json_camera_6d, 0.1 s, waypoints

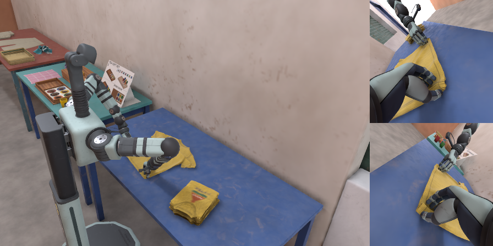R -219 297 1728, -14 85 51, -37 -52 77, 20, tips 13 23 104, 18 56 106, 3 55 105, -11 56 102. L -363 177 1927, -6 92 40, -73 -31 60, 24, tips 12 -21 104, 18 -58 105, 4 -57 104, -11 -58 102. Base. Camera 1151, 2 -86 -51
{"right": {"position": [-0.219, 0.297, 1.728], "rotation": [-0.917, 0.082, -0.390, -0.373, -0.523, 0.766], "gripper": 0.020, "thumb": [0.013, 0.023, 0.104], "index": [0.018, 0.056, 0.106], "middle": [0.003, 0.055, 0.105], "ring": [-0.011, 0.056, 0.102]}, "left": {"position": [-0.363, 0.177, 1.927], "rotation": [-0.675, 0.254, -0.693, -0.735, -0.311, 0.602], "gripper": 0.024, "thumb": [0.012, -0.021, 0.104], "index": [0.018, -0.058, 0.105], "middle": [0.004, -0.057, 0.104], "ring": [-0.011, -0.058, 0.102]}, "base": [0.000, 0.000, 0.000]}

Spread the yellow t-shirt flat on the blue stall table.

{"right": {"position": [-0.219, 0.297, 1.728], "rotation": [-0.914, 0.087, -0.397, -0.381, -0.520, 0.764], "gripper": 0.020, "thumb": [0.013, 0.024, 0.104], "index": [0.017, 0.054, 0.106], "middle": [0.003, 0.055, 0.105], "ring": [-0.011, 0.055, 0.102]}, "left": {"position": [-0.363, 0.178, 1.928], "rotation": [-0.674, 0.252, -0.694, -0.735, -0.313, 0.601], "gripper": 0.025, "thumb": [0.013, -0.021, 0.104], "index": [0.018, -0.058, 0.105], "middle": [0.003, -0.058, 0.105], "ring": [-0.011, -0.058, 0.102]}, "base": [0.000, 0.000, 0.000]}
